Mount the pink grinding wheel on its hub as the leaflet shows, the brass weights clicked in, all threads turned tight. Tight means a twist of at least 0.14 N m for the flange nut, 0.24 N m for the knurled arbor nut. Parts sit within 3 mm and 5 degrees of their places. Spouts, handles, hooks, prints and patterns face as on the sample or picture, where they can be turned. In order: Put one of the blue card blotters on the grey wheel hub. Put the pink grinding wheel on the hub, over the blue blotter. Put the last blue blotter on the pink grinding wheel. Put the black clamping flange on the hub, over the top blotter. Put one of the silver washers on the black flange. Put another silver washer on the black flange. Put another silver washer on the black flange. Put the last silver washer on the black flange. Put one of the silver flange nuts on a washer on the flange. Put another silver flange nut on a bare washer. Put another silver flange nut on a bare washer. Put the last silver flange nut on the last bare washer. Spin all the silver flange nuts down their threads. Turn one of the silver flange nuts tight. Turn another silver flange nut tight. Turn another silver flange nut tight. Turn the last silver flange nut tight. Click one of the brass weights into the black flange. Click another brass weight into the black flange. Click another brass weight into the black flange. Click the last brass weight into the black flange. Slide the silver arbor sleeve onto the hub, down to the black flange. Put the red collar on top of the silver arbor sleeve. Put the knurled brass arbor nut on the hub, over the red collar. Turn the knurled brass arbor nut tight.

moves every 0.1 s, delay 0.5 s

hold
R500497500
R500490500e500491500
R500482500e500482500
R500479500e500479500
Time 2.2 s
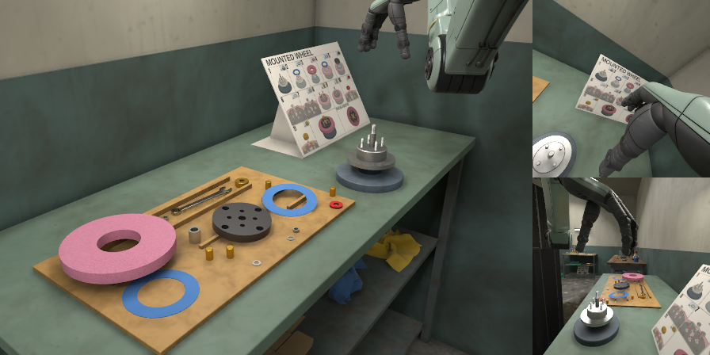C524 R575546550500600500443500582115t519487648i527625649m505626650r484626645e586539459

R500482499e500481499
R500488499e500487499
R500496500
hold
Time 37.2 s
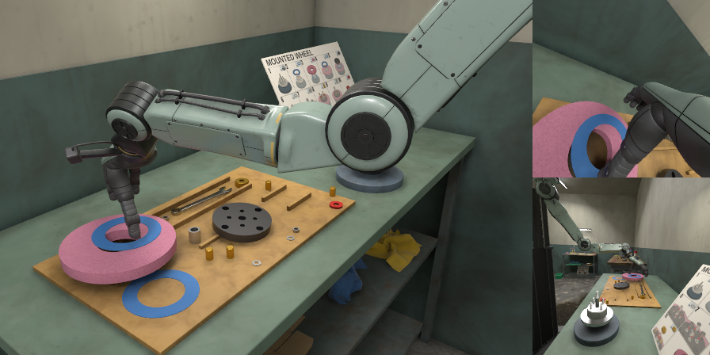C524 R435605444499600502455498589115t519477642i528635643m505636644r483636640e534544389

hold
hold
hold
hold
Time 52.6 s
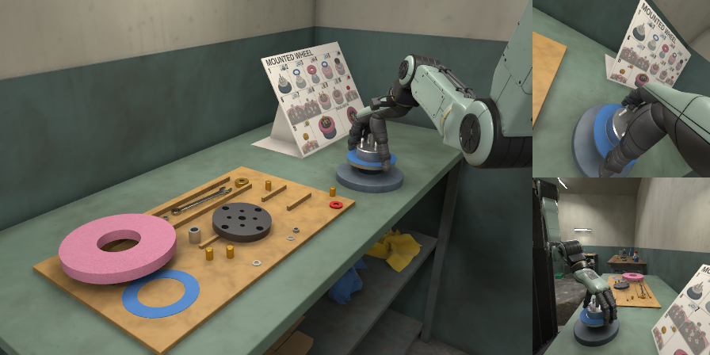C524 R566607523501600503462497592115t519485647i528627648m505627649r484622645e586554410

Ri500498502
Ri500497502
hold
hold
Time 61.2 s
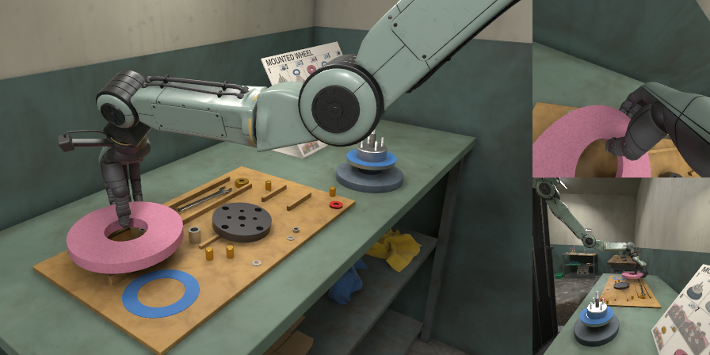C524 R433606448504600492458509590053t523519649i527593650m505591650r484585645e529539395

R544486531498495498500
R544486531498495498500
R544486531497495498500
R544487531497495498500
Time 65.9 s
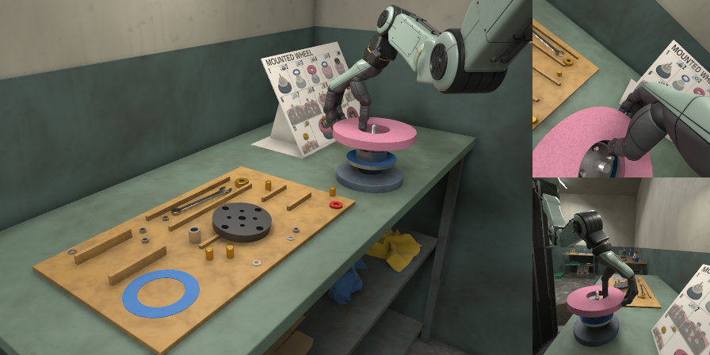C524 R554590535510599491421513560053t520519649i528592650m505591650r484586645e582534440

hold
hold
hold
R500499499500500500500t501544487i499474494m500487497r500494499
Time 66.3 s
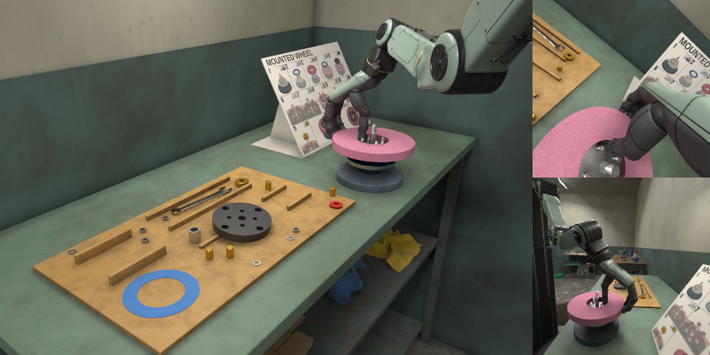C524 R554598535510599491421513560053t520519649i528592650m505591650r484586645e582535440

Rt500516498i500491499m500495499r500498500
Rt500500499i500501500m500501500r500501500
Rt500500499
R500499499i500501500r500501500
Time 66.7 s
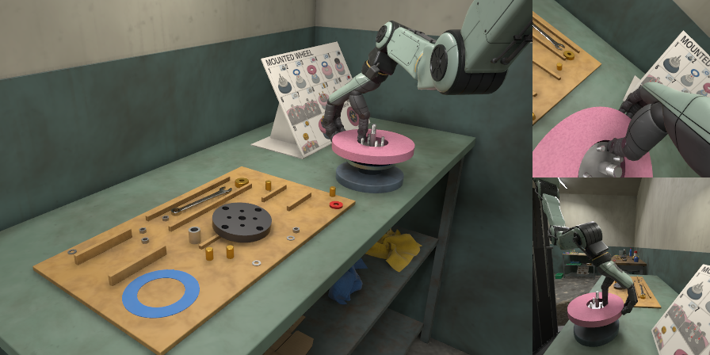C524 R553599535510599492421513560053t520519649i528592650m505591650r484586645e582535439

Rt500499500m500501500r500502500
Rt500496500i500503500m500503500r500504500
Rt500494500i500507500m500507500r500507500
Rt500493500i500510500m500510500r500510500
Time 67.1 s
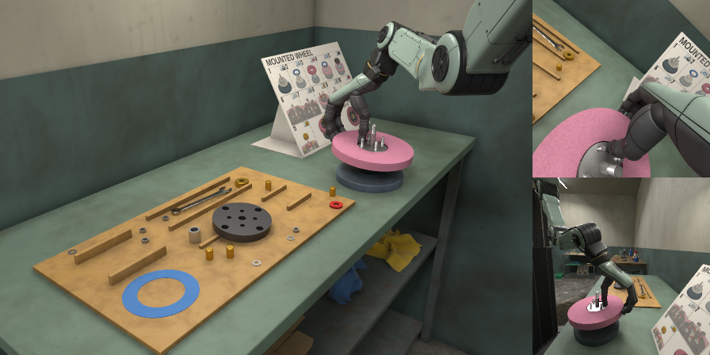C524 R553598535509599492421512560056t520517649i528594650m505592650r484587645e583535439

Rt500494500i500509500m500509500r500510500
Rt500497500i500504500m500504500
Rt500500501i499500500
Rt500501500i500498500m500498500
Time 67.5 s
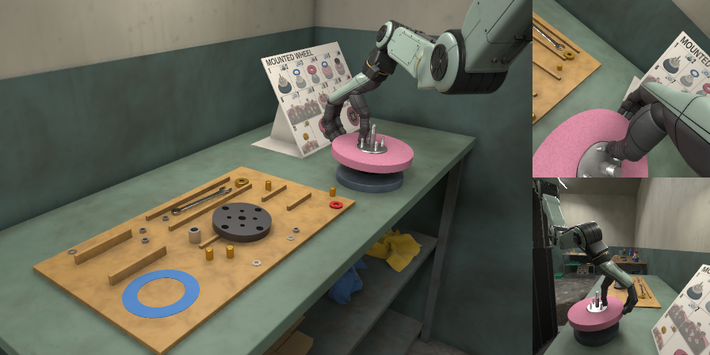C524 R553598535510599492421513560058t520517648i528595650m505594650r484589645e582535439

Ri500497500m500497500
Rt500501500i500497500
Ri500497500
hold
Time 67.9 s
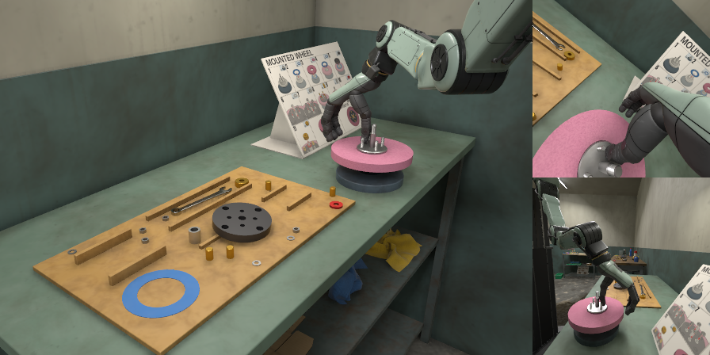C524 R554598534510599492421513560075t519510649i527605650m505604650r484601645e582535439

hold
hold
hold
R500500501
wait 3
R500494500
R500486500
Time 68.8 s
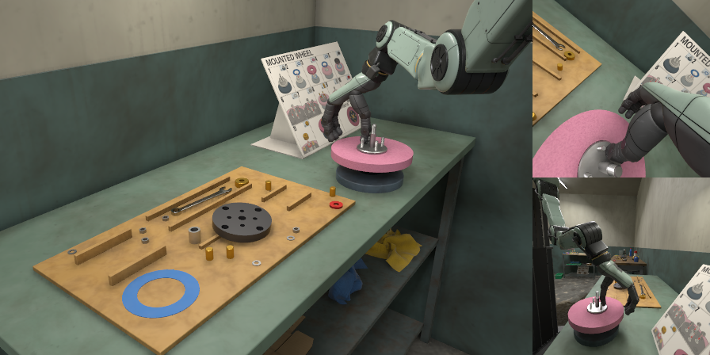C524 R554598534510599492421513560070t519511649i527601650m505601650r484601645e582535439

R500475500
R500468500
R499472500
R499482500
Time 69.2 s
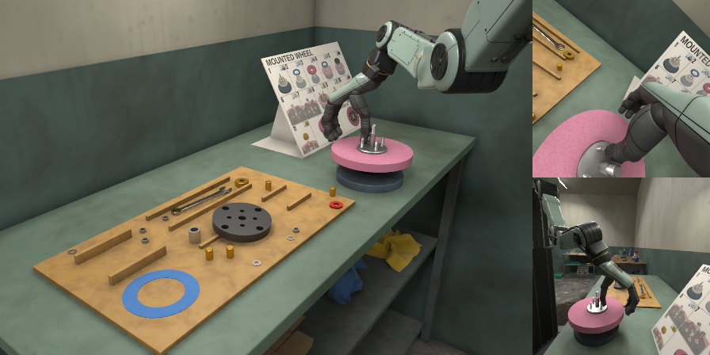C524 R554598535510599491421513560070t519511649i527601650m505601650r484601645e582534440

R500492500
hold
hold
R500499500
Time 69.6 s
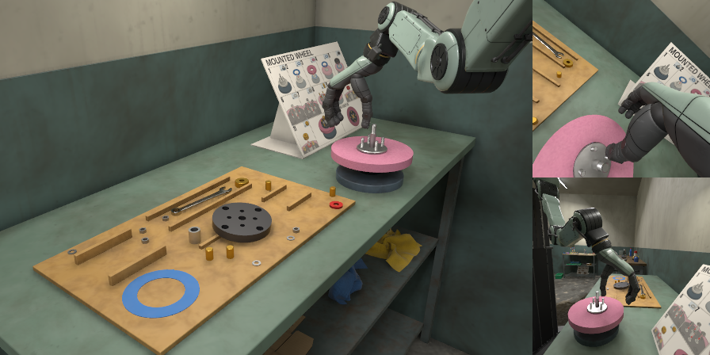C524 R554587535510599492421513560070t519511649i527601650m505601650r484601645e582534440

hold
Rt500497501i499504501m500494498r500499500
Rt500490501i497512501m500478488r500482495
Rt500482500i494519500m502457464r501456474
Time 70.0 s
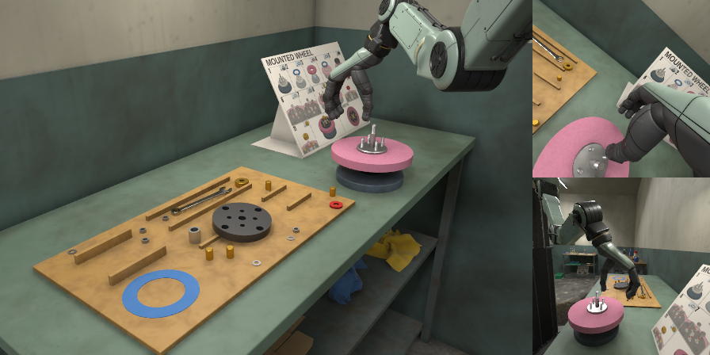C524 R553584535510599492421513560070t519511649i527601650m505601650r484601645e582534440

Rt500480498i493519497m502462453r502453451
Rt500486498m503477456r503469443
Rm501493475
Ri500504499m500498490
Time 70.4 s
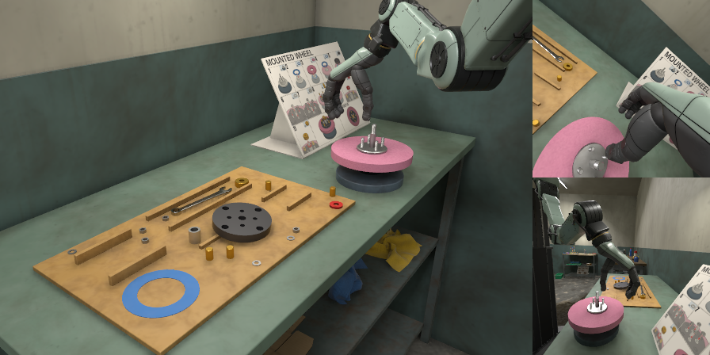C524 R553583535510599492421513560071t519510649i527604651m505597648r484600645e582534441

Rm500500496r500500496
R499500499t500501500i500498500
R497497496t500504501i500492501
R494495490t500508501i500489501
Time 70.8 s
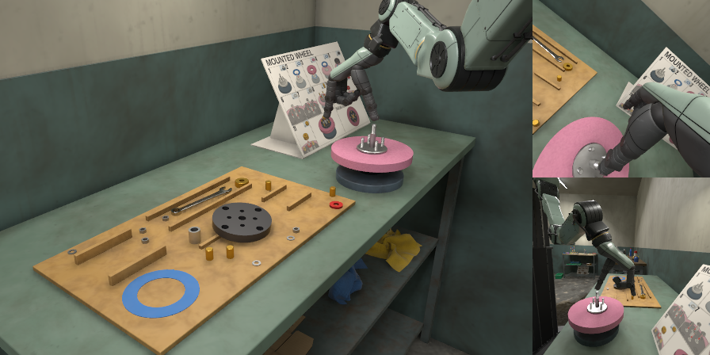C524 R553583535510599492421513560080t519488648i520621650m508553596r486548589e582534441

R487497479501499500500t500510501i500490501
R480502468501499501500t500511500i500490500
R476506460t500510500i500490500
R473508456501500501500t500510500i500490496
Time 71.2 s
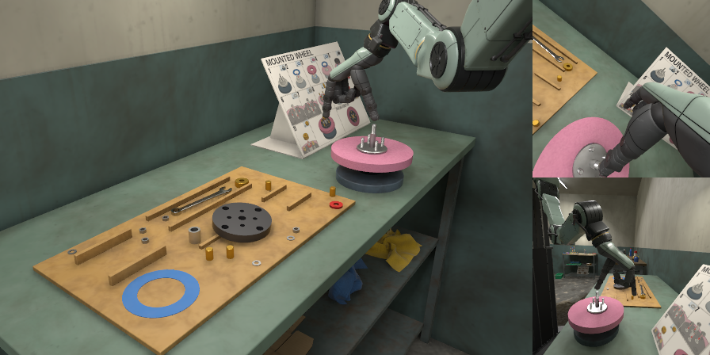C524 R553583534510599492421513560079t519488648i520621649m508553590r486548580e582534440

R473510456t500509499i500490490
R473511456500499502500t500510493i501490485
R473512456500499502500t501511486i502491484
R473512457t502510483i502491490
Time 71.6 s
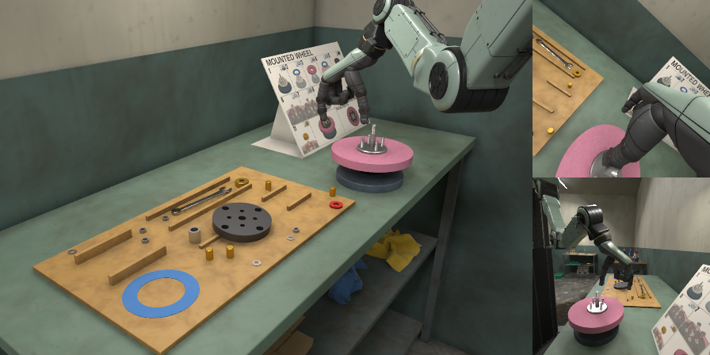C524 R546583524509599493421512560060t519501649i520608650m508553589r486548580e580540433

R473511456500500501500t502508486i502491496
R473510456500499502500t501508493i500497500
R473511456500499502500t500504497i500497500
R473511457t500502499
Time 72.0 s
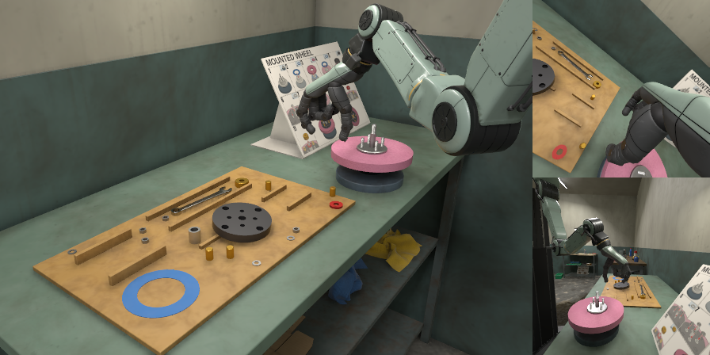C524 R536586506508600495420509560042t520512647i520594640m508553589r486548580e578551415

R473511457501500501500
R473511456501500502500t500503500i500499500
R473511456500499502500t500502500i500498499r500500499
R473511457500499502500t501507498i501492497m500500498r500500497
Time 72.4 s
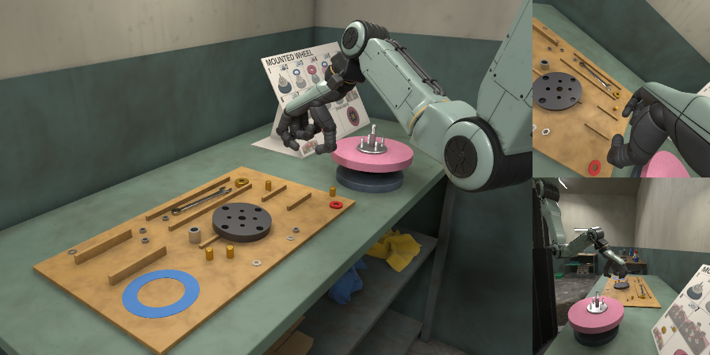C524 R522592484506600496420507559024t522525629i522584631m508553589r486548580e577557399

R473511457t500502500i500500499m500500501r500500499
R473511456501499502500i499502501m500500501r500500501
R473510456t500499501i499504502
R473511456r500500501
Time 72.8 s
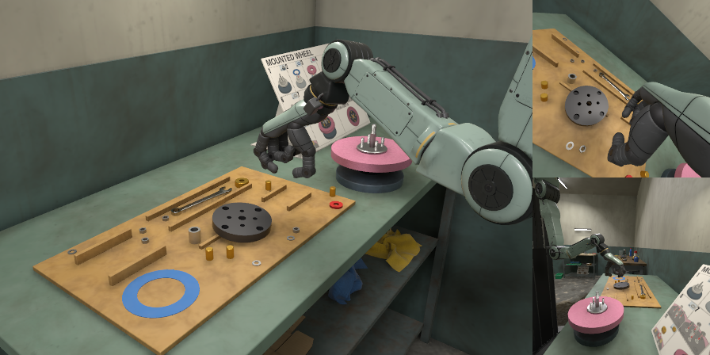C524 R510597465504600497420505559021t522527629i523583631m508553589r486548580e580561384

R473511456500500502500
R473511457501500502500
R473511457501499502500
R473510456
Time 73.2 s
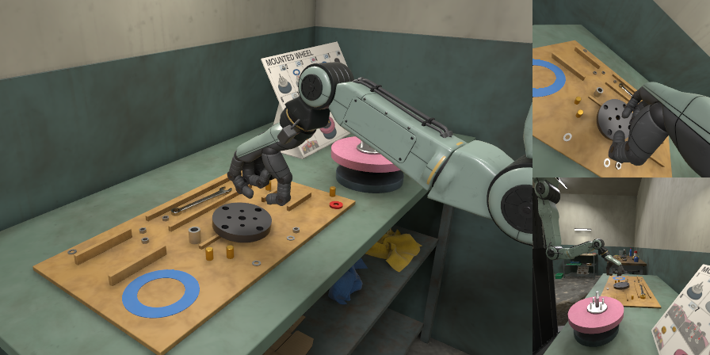C524 R498602445502600499419502558018t522530628i523582630m508553590r486548579e584562375

R473511456500499502500
R473511458
R476513461500500502500
R479513466
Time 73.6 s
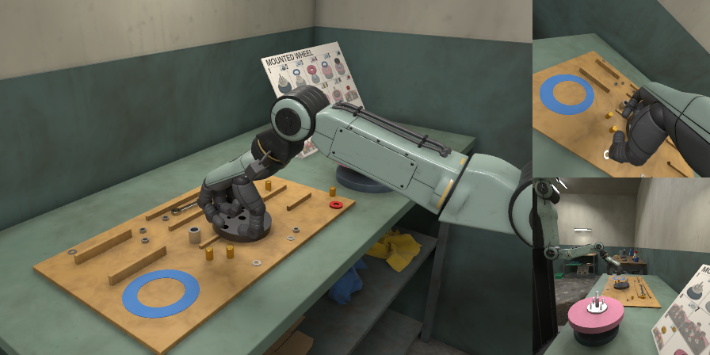C524 R485607426501600501419500558018t522530629i523582631m508553590r486548580e587562371

R486511477500499501500
R492508488
R498505495
R500502499
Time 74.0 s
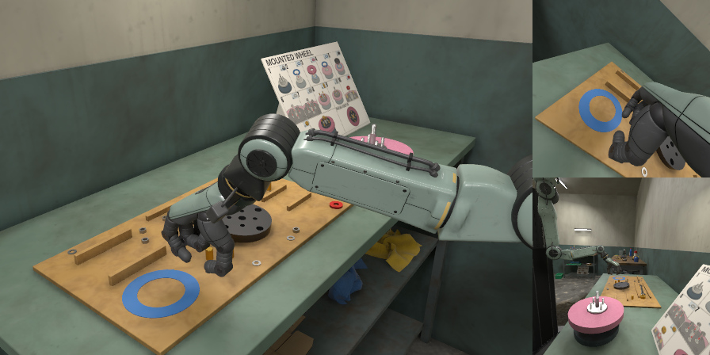C524 R473611406499600502418498558018t522530629i523582631m508553590r486548580e585562371

hold
hold
hold
hold
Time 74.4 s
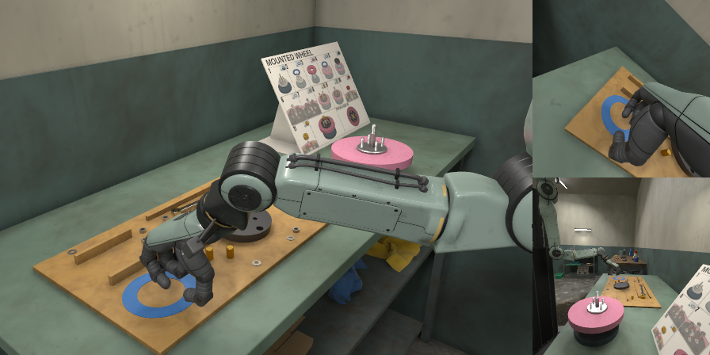C524 R468616397498600502418497557018t522530629i523582631m508553590r486548580e582562371

hold
R502503502
R503507504500501501500
R504511504
R505513504500501500500
R503511503
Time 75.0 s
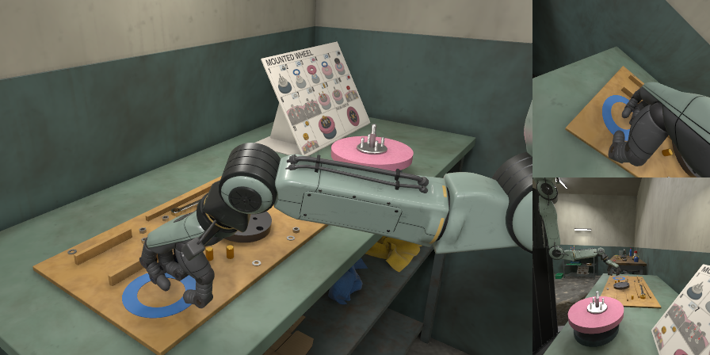C524 R468616397498600502418497557018t522530629i523582631m508553590r486548580e582562371

R500506501
R500503500
hold
hold
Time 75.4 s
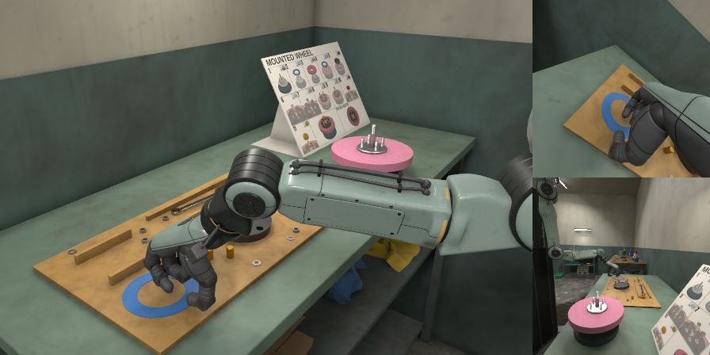C524 R469619399497600502418496558018t522530629i523582631m508553590r486548580e583562371

Rt500503501i500496500
Rt500504500i501495500
hold
Rt500503500i500495500
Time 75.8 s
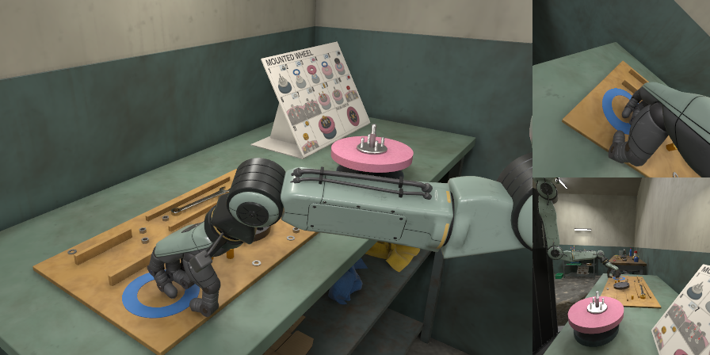C524 R470622399497600502419496558018t522530628i523582630m508553590r486548580e583562371

Rt500502501i500495501
R500502500t500502501
Rt500503500i500495500
Rt500503500i501495500
Rt500503500i501495500
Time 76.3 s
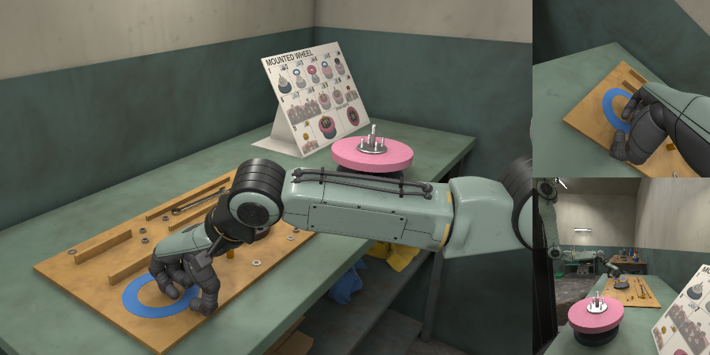C524 R470622399497600502419496558013t522533628i524578630m508553590r486548580e584562371

Rt500500499i500499500r500500499
Rt500503498i500497498m500500497r500500497
Rm500499496r500500496
hold
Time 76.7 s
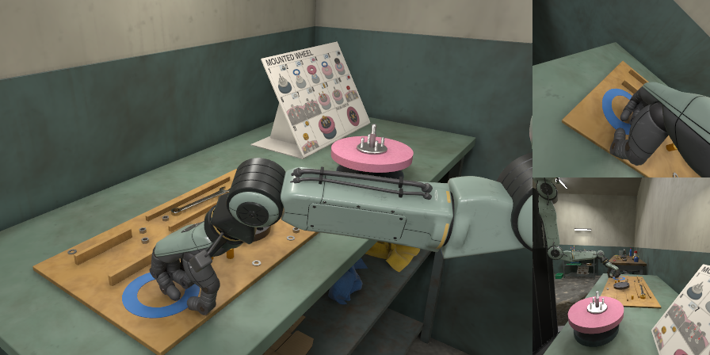C524 R470622399497600502419496558008t522536628i524573631m508553590r486548580e583562371

Rm500500496r500500496
hold
Rm500500496r500500497
Rm500500496r500501497
hold
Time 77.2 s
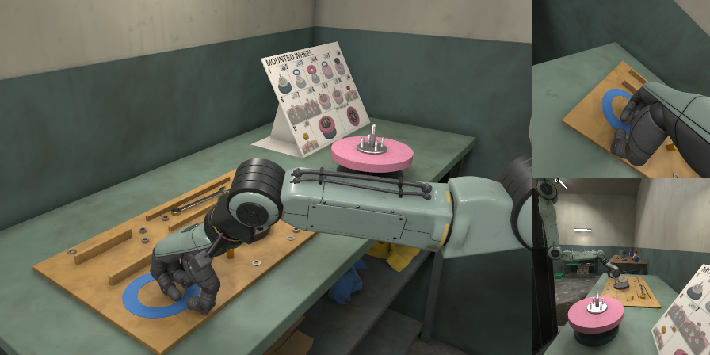C524 R469622400497600502419496558006t522536628i524571630m508553588r486548578e583562371

Rm500500497r500501498
Rm500501497r500501498
hold
R500500500
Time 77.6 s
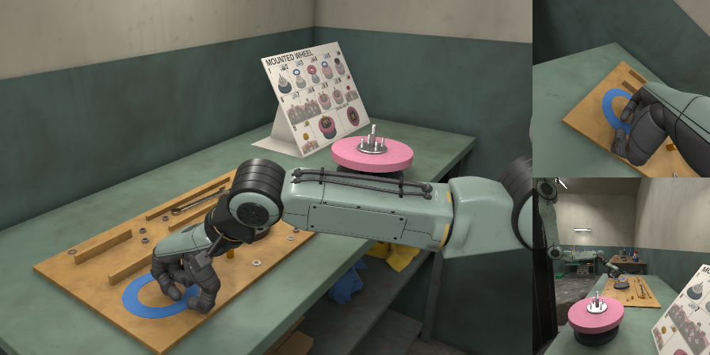C524 R470622399497600502419496558006t522537628i524571630m508553583r486548573e584562371

R500495500
R498485503
R494474507500499500500t500501499i500498499r500501500
R486473514t500502500i500498500m500500501
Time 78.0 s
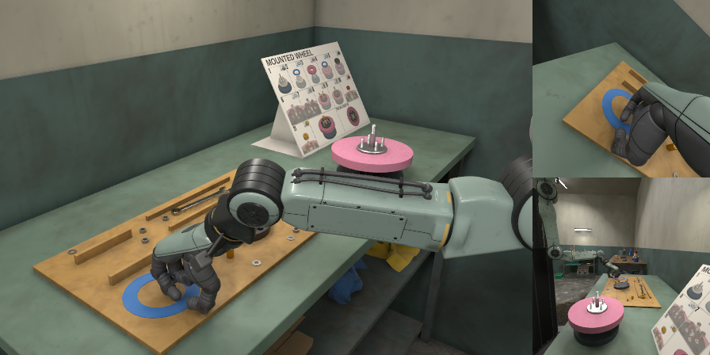C524 R470622399497600502419496558006t522537628i524572630m508553578r486550570e584562371

R478480523500498500500t500500502i500501502m500499512r500498510
R482490518t500504501i500497501
Rt500505501i500496501
Rt500505500i501495500
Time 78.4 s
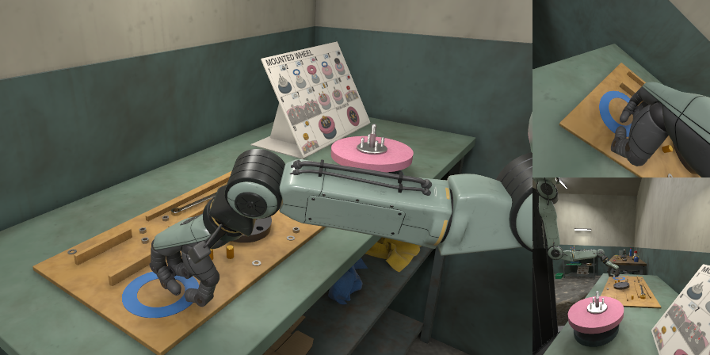C524 R469617400497600502419496558003t522539627i525569629m508553577r486550569e583562371

Rt500504500i501495500r500500501
R501500499t500498500i499505500
R502504498t500494500i498510500
R505508495t500490500i498513500
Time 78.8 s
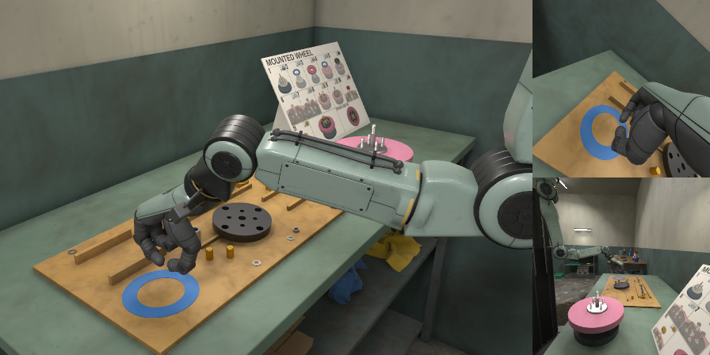C524 R462610408497600502417496556000t522541628i524568631m508552588r486548578e575561373

R508511491500501500500t500489502i499512500
R511513489t500491500i499509499
R511514488500501500500i499506500
R510514489
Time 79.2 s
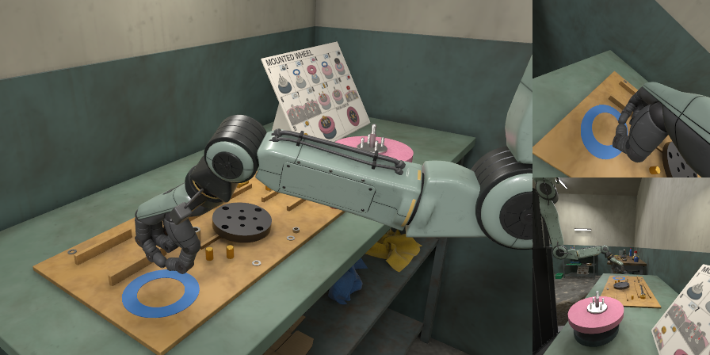C524 R462610407496600502417496556000t522544628i525567631m508552589r486548580e575561373

R507512492
R505507494500501500500
R503503497
hold
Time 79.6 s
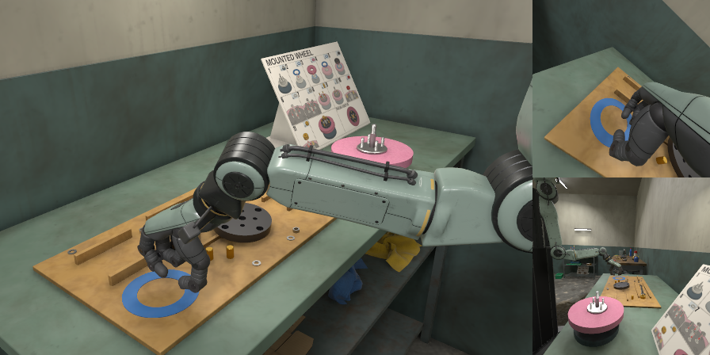C524 R466615403497600502418496557016t522532629i523581630m508552589r486548580e579562372

hold
R500503500
R500506500
R500506500
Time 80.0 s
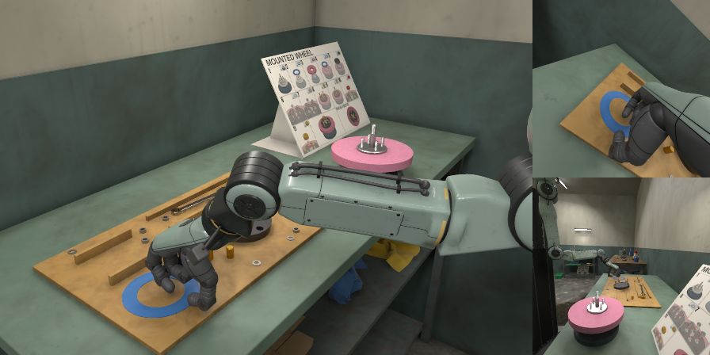C524 R469620400497600502419496558018t522530628i523583631m508552589r486548580e583562371

R500504500
R500502500
hold
hold
